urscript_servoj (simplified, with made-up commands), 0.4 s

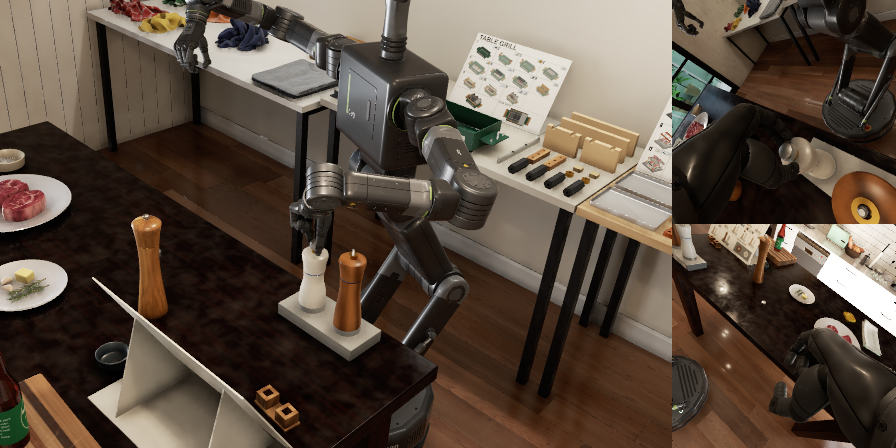R joints 86 86 -64 96 120 -84 -20, 372 -399 302, -16 19 -97, 76 64 0, 15, tips 17 26 107, 18 68 107, 6 44 74, -10 40 66, -21 39 60. L joints 71 76 -62 93 123 -96 -82, 358 377 199, 0 0 -100, 22 97 0, 32, tips 15 -23 125, 24 -70 126, 7 -70 125, -10 -40 66, -22 -39 59. Torso joints 385. Base. Camera 941 1566 1056, -40 -76 -52, -90 43 7
right: servoj([1.5092, 1.4934, -1.1195, 1.6754, 2.1026, -1.4666, -0.3531])
right: rq_move(215)
right: set_thumb([0.017, 0.026, 0.107])
right: set_index([0.018, 0.068, 0.107])
right: set_middle([0.006, 0.044, 0.074])
right: set_ring([-0.010, 0.040, 0.066])
right: set_little([-0.021, 0.039, 0.060])
left: servoj([1.2395, 1.3326, -1.0804, 1.6306, 2.1552, -1.6763, -1.4297])
left: rq_move(170)
left: set_thumb([0.015, -0.023, 0.125])
left: set_index([0.024, -0.070, 0.126])
left: set_middle([0.007, -0.070, 0.125])
left: set_ring([-0.010, -0.040, 0.066])
left: set_little([-0.022, -0.039, 0.059])
set_torso([0.385])
set_base([0.000, 0.000, 0.0000])

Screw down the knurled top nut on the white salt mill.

right: servoj([1.5090, 1.4931, -1.1197, 1.6745, 2.1026, -1.4667, -0.3537])
right: rq_move(214)
right: set_little([-0.021, 0.039, 0.059])
left: servoj([1.1617, 1.5727, -1.0708, 1.8896, 2.0639, -1.1991, -0.8319])
left: set_little([-0.022, -0.039, 0.060])
set_base([0.000, 0.000, -0.0002])
